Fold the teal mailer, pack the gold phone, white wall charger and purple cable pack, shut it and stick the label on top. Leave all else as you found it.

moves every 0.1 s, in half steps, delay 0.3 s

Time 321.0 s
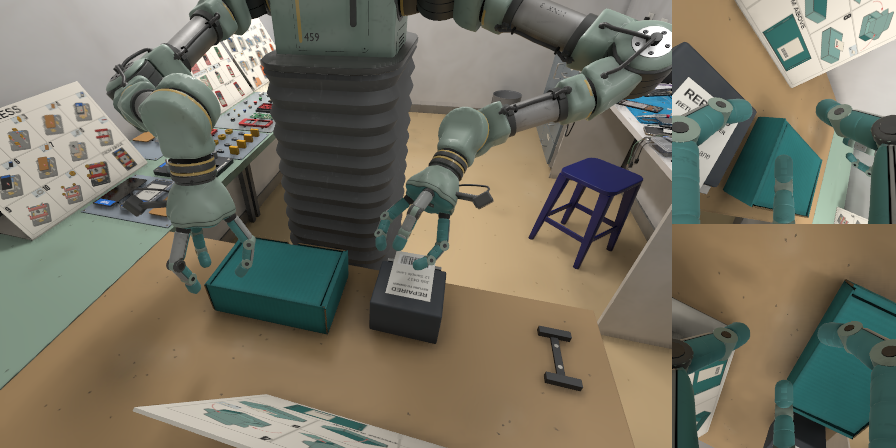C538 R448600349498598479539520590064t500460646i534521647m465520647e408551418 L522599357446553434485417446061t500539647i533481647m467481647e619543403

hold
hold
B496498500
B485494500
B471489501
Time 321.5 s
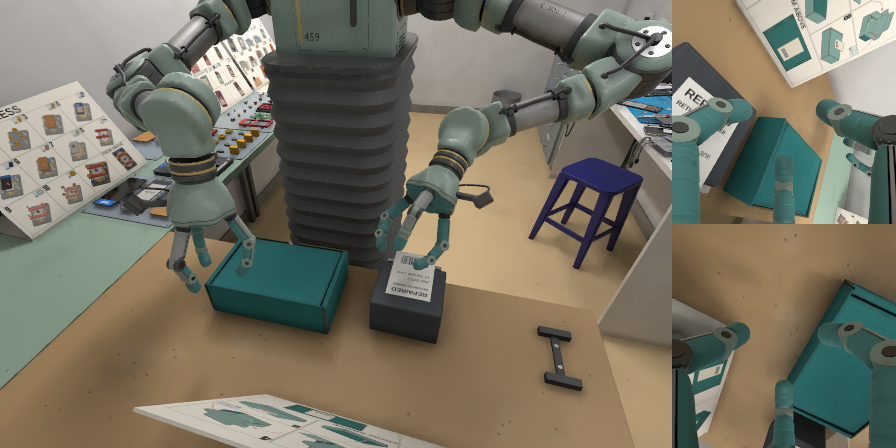C538 R448599349498598479539520590064t500460646i534521647m465520647e408551418 L522599357446553434485417446061t500539647i533481647m467481647e619543403

R497490516 B459484501
B455482501
B458483501
B468487501
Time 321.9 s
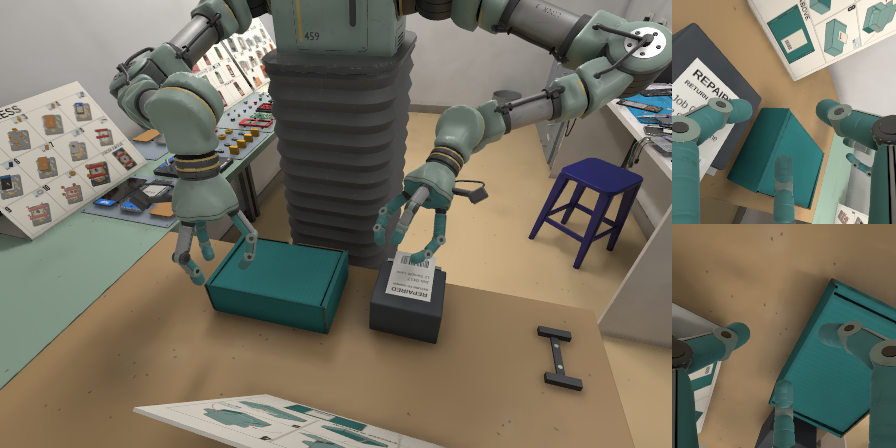C538 R447600356498598480539520590064t500460646i534521647m465520647e407551425 L521600365446553435485417446061t500539647i533481647m467481647e618543410

B483493500
hold
hold
hold
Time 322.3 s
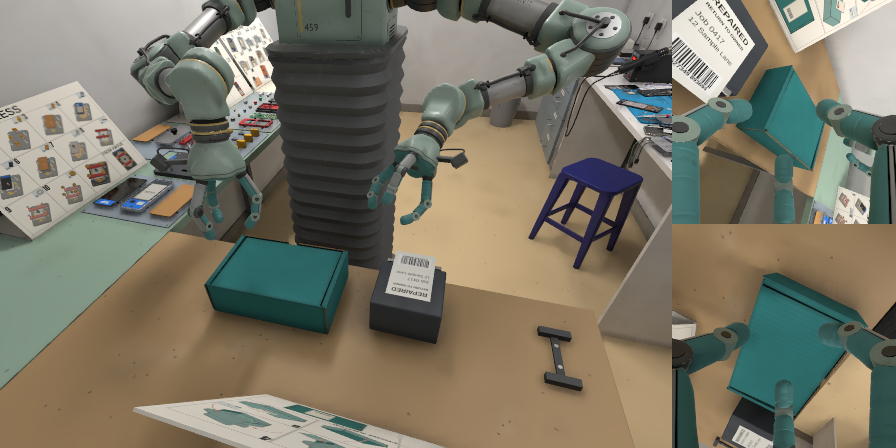C538 R446598378498597478539521590064t500460646i534521647m465520647e406551444 L520598386446552434485417447061t500539647i533481647m467481647e617543429

hold
hold
hold
hold
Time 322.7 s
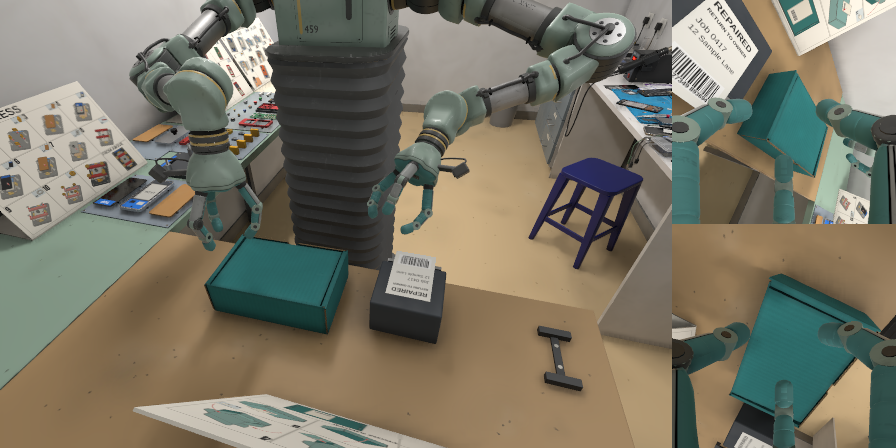C538 R446601373498598480539520590064t500460646i534521647m465520647e407551444 L520600382446553435485418445061t500539647i533481647m467481647e617543429

hold
hold
hold
hold
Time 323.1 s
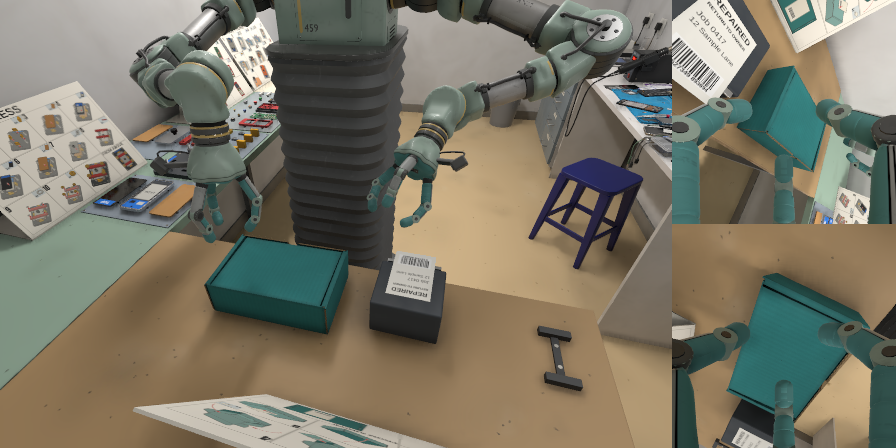C538 R446599376498598478539521590064t500460646i534521647m465520647e406551445 L520599385446552434485417446061t500539647i533481647m467481647e617543430

R497494495497502506500t500504500i496497500m504498500 L521510510489502504500t500494500i495503500m505503500
R496494485494502509500 L542524515478502508500t500488500i489506500m510506500
R500496486t500504500i496497500m504498500 L560540518470504509500t500488500i489506500m510506500
R501496494t500504500i497498500m504498500 L562542517468506511500t500487500i489506500m511506500e530530560
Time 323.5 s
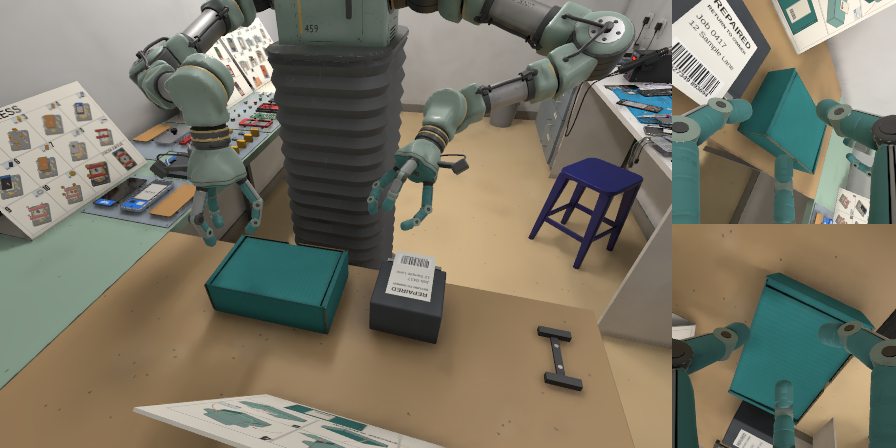C538 R446600375498598479539520590064t500460646i534520647m465520647e406551445 L520599383446552434485417446061t500538647i533481647m467481647e617543430

Rt500506499i492495498m508495498 L562546515466506510500t500493499i494504499m506504499
Rt500501500i499499500m501499500 L560550514466506510500t500489496i487508494m513508494
Rt500505499i493496498m507496498 L549550512468506509500t500496500i496503500m504503500
Rt500499501i502501501m498501501 L537550508474506508500
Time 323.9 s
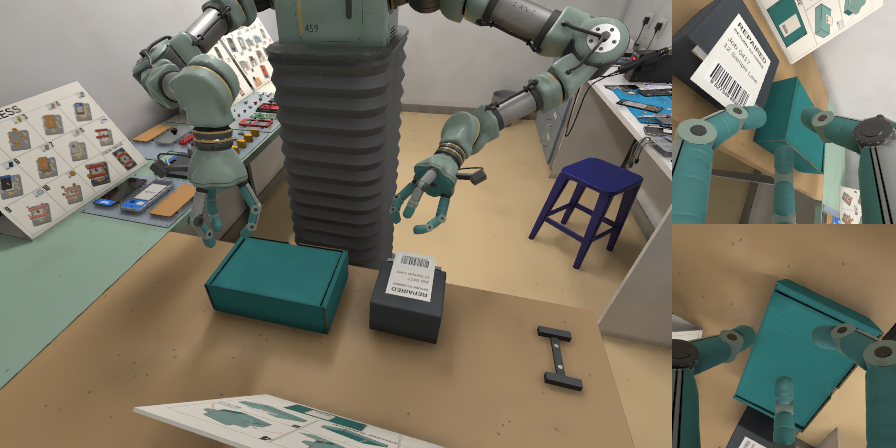C538 R446599372493597477539524589052t500466646i529517646m471517646e409550443 L531607386441535427490408463032t500523647i521488647m479488647e623547440

L516546501483504505500t500499500i499501500m501500500
L501542492t500486493i483510490m517509490
L491526492t500501501i501499501m500500501
Ri501501500 L495510495t500505503
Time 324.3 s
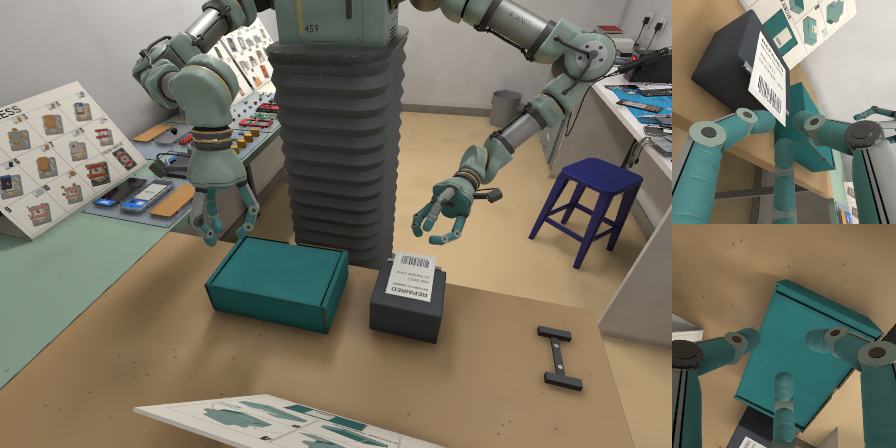C538 R446599372494597477539524589044t500468646i526515646m474515646e409550443 L541617387437518424494402482020t500517646i515491646m484491646e624554446

hold
hold
hold
hold
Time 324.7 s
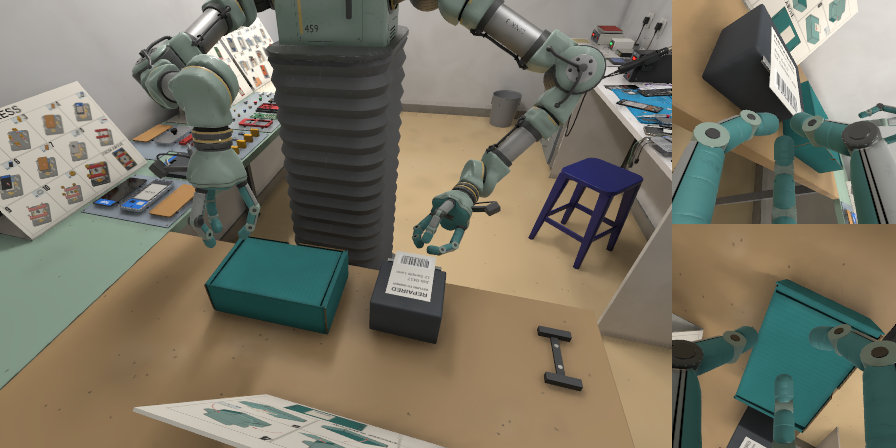C538 R446599372494597477539524589049t500467647i528516647m472516647e409550443 L540622386436516424495401484016t500516646i514492646m487492646e621559446

hold
R498500502
hold
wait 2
L488496490
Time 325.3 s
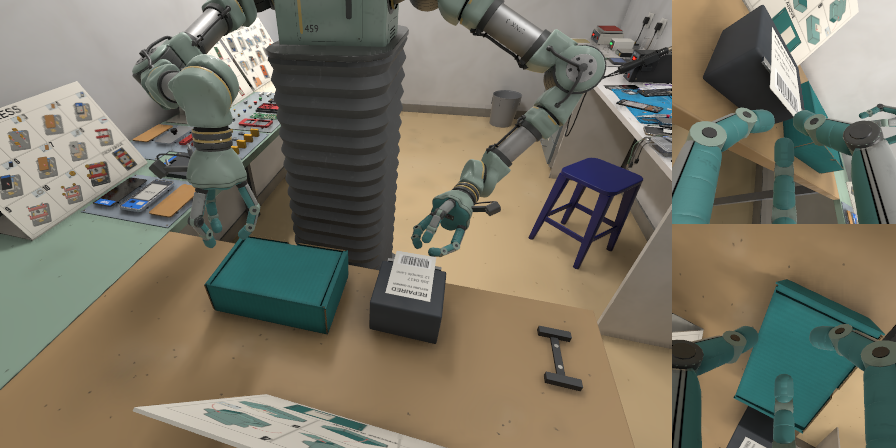C538 R446599372494597477539524589049t500467647i528517647m472516647e409550443 L540622385437516424495402484020t500518647i516491647m485491647e621559446

L477498478
L470496471
L472498473
L478496476
L481498483
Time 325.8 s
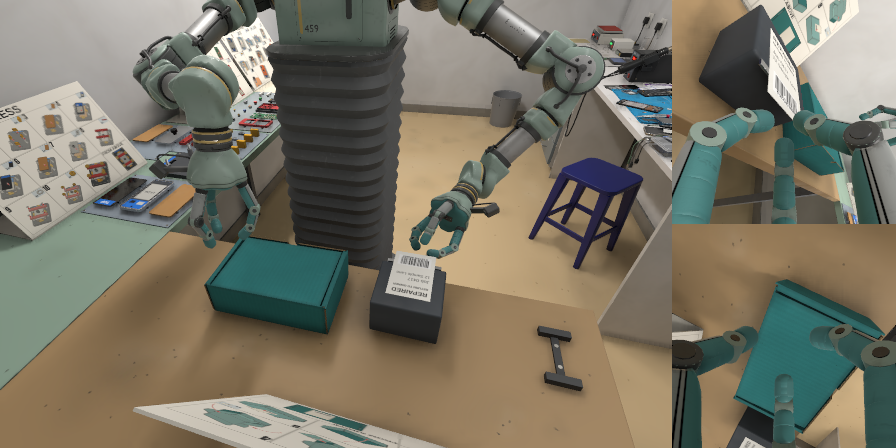C538 R446599372494597477539524589049t500467647i528517647m472516647e409550443 L538621383437516424495401484020t500518647i516491647m485491647e620560445

L490496490
L494496497
hold
hold
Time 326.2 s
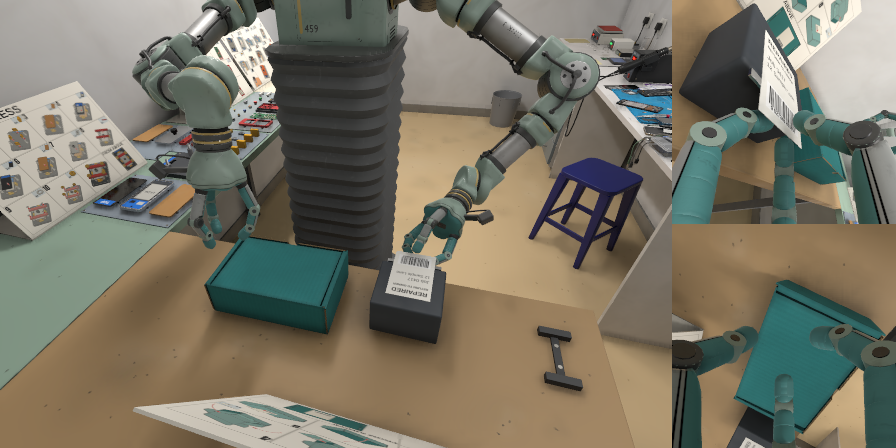C538 R446600372494597477539524589049t500467647i528517647m472516647e409550443 L534622378437516424495401484020t500518647i516491647m485491647e617562442

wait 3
L497496504
hold
hold
L499496504
hold
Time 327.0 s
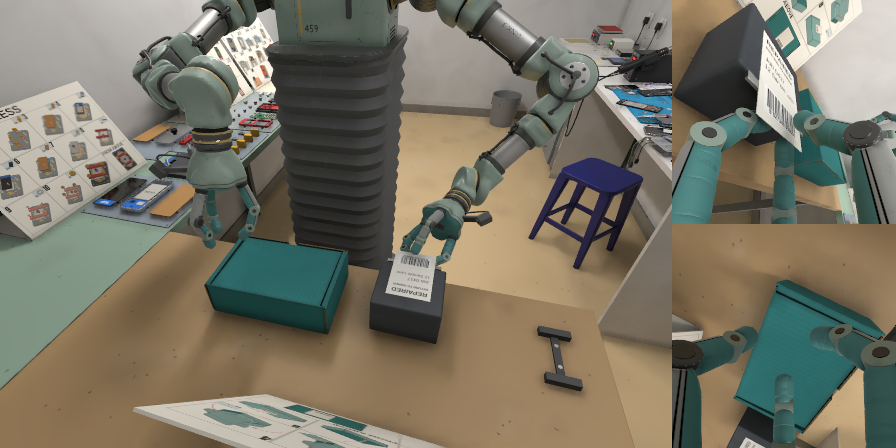C538 R446600372494597477539524589049t500467647i528517647m472516647e409550443 L533621377437516424495402484020t500518647i516491647m485491647e616562442

Lt500495500i496502500m504502500
Lt500494500i495503500
Lt500494500m505503500
Lt500494500i495503500m505503500
Lt500494500i495503500m505503500
Lt500494500i495503500m505503500
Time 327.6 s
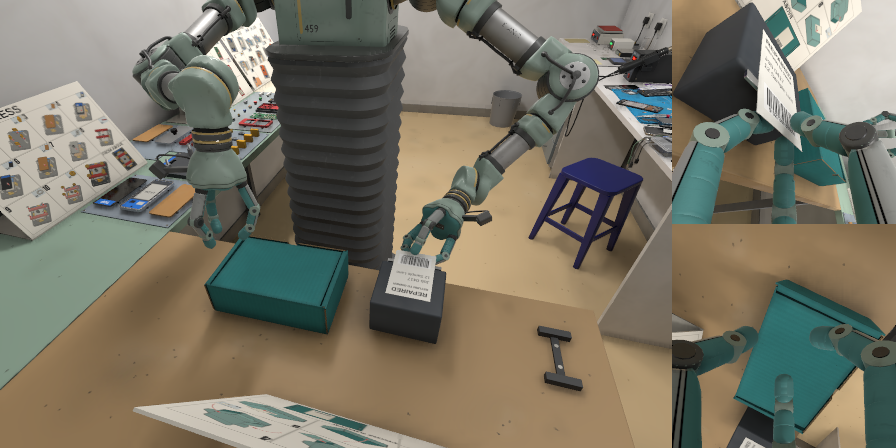C538 R446600372494597477539524589049t500467647i528517647m472516647e409550443 L533621378437516424495402484013t500514647i513492647m487493647e617562442

Lt500500499i495503499m506503499
Lt500492495i492505494m509506494
Lt500481488i479513483m521514483
Lt500471480i469518470m531519469
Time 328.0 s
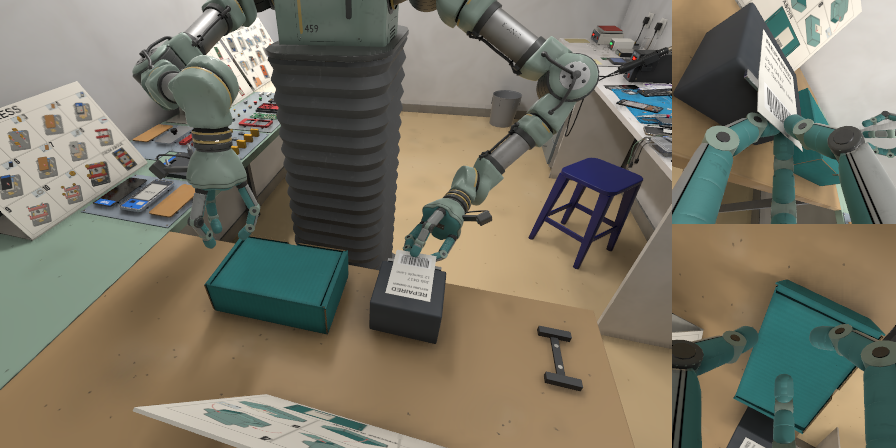C538 R446600372494597477539524589049t500467647i528517647m472516647e409550443 L533621378437516424495402484003t500508648i508495648m492494648e617562442

Lt500470478i467519468m532520467
L505494509t500471479
L509492516i468519469
L516488525
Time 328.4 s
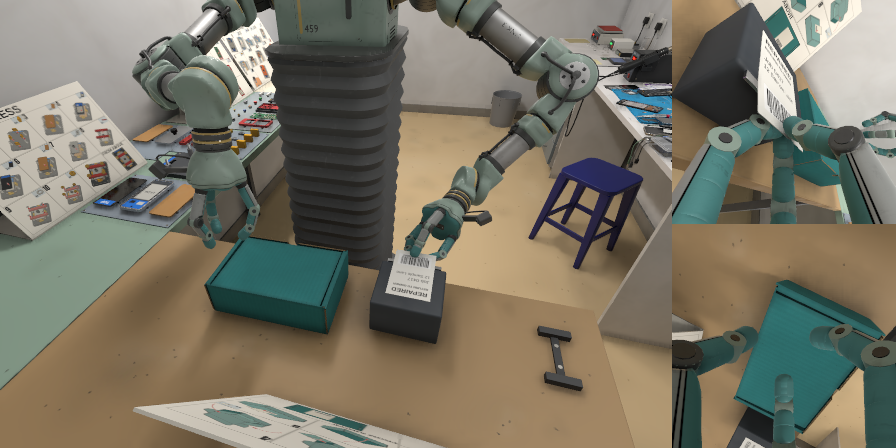C538 R446600372494597477539524589049t500467647i528517647m472516647e409550443 L533621377437516424495401484000t500507646i506496645m495496646e616562442

L523482530
L526474537
L533468544
L540462551
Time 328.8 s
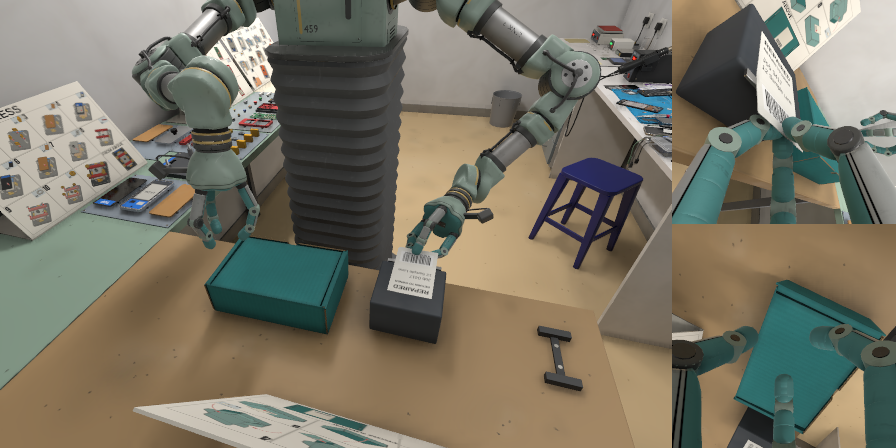C538 R446600372494597477539524589049t500467647i528517647m472516647e409550443 L535620379437516424494402483000t500506646i505496645m495496646e618561443

L545460556
L545458558
L539460555
L526472537
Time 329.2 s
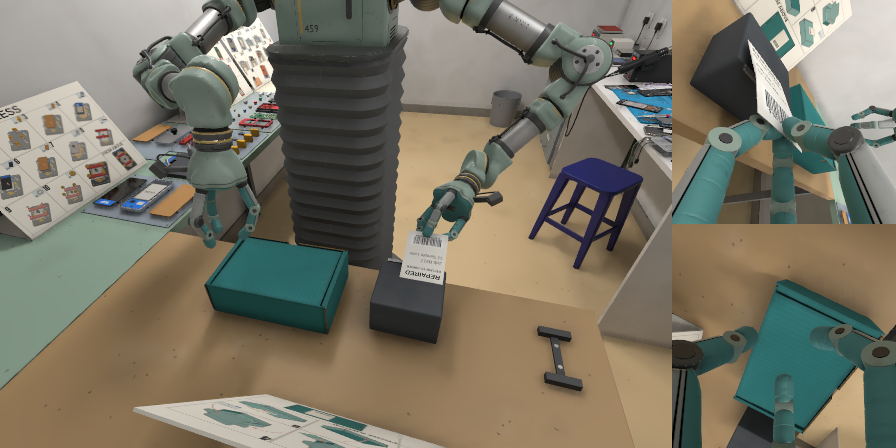C538 R446599372494597477539524589049t500467647i528517647m472516647e409550443 L541615387437516424494402483000t500506646i505496645m495496646e624554447

hold
hold
hold
hold
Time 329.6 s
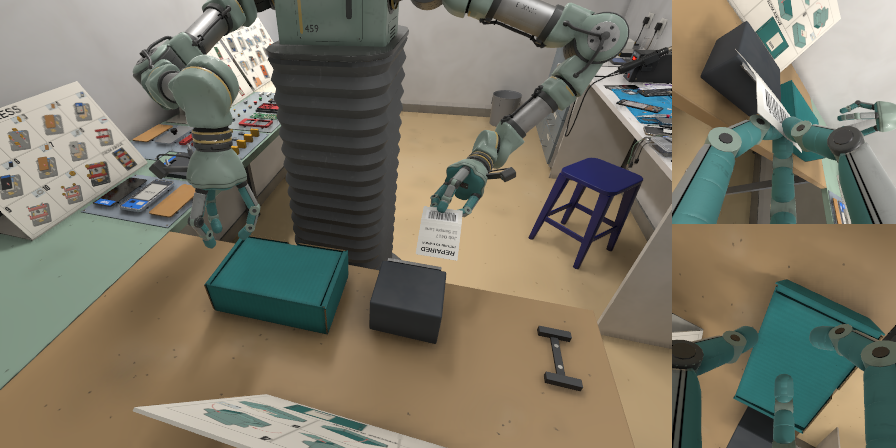C538 R446599372494597477539524589049t500467647i528517647m472516647e409550443 L549609397437516424494402483000t500506646i505496645m495496646e630545452

L462492498
L422484493e474538475
L386478489500498500500e460556463
L372478486e446568458
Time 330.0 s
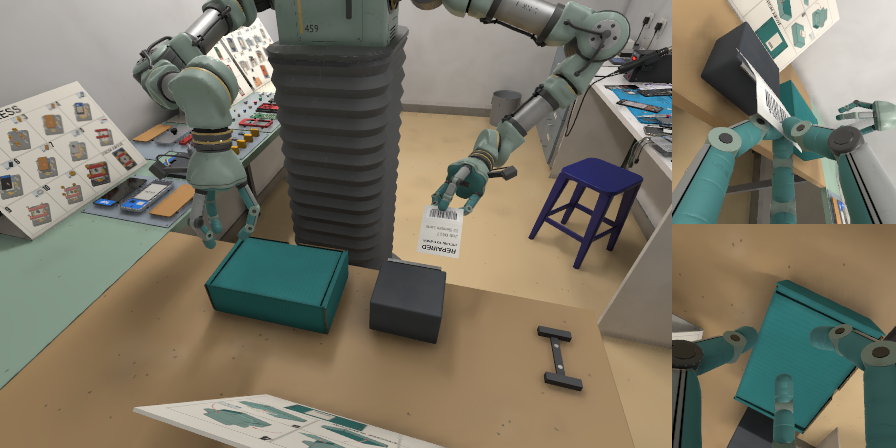C538 R446600372494597477539524589049t500467647i528517647m472516647e409550443 L549608397437516424495402483000t500506646i505496645m495496646e630545452

L366480487500498500500e435576454
L369482486500498500500
L370488486
L373492484
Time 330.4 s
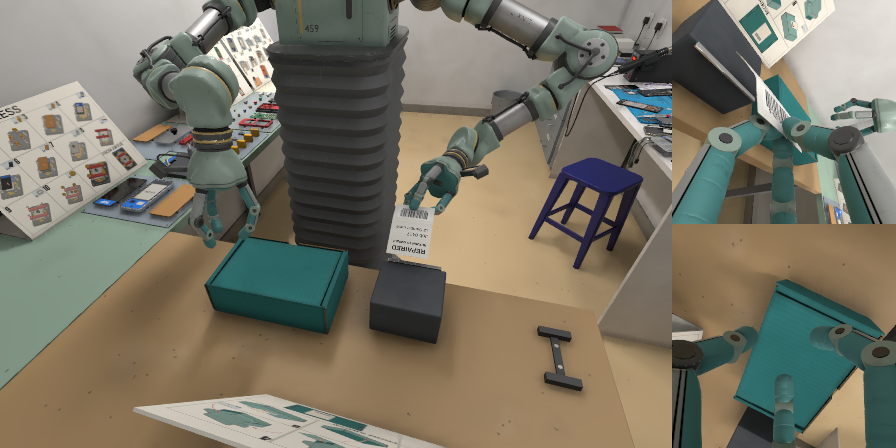C538 R446599372494597477539524589049t500467647i528517647m472516647e409550443 L531606394437516424495402484000t500506646i505496645m495496646e624554447

R499496504 L377500483500498500500
L379504482
L381510482e389552461
L384510480500498500500
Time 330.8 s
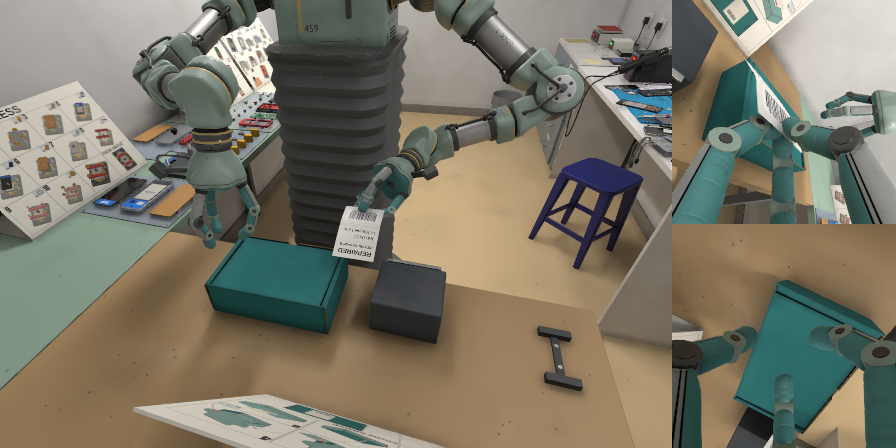C538 R446600372494597477539524589049t500467647i528517647m472516647e409550443 L506604391438516423495402483000t500506646i505496645m495496645e608569438

L390516481
R504500503 L401522485
R523514496504496501500 L437530491
R549530488510490500500 L472536497
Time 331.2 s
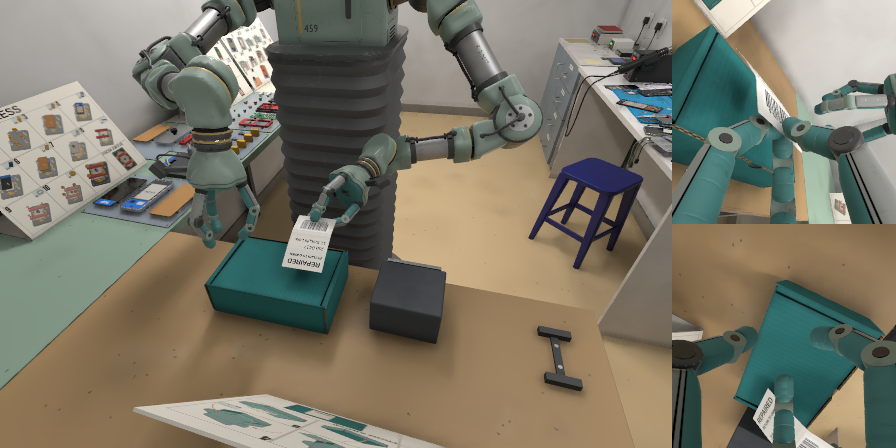C538 R446600372494597477539524589049t500467647i528517647m472516647e409550443 L483606387439516422496401484000t500506646i505496645m495496645e587580431

R570544480514486498500 L496536501
R581550477516484499500 L502530502
R572552480514486498500 L504518503
R555550487510488500500
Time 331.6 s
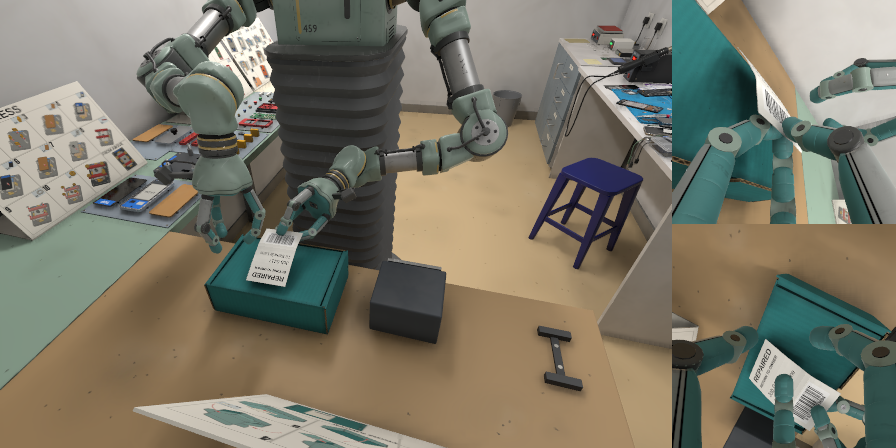C538 R450603371494598479537521591049t500467647i528517647m472516647e414551441 L469612384439516422495401484000t500506646i505496645m495496645e574586431

R529542497
R511534504
R499526506500500498500
R499522506 Lt500472480
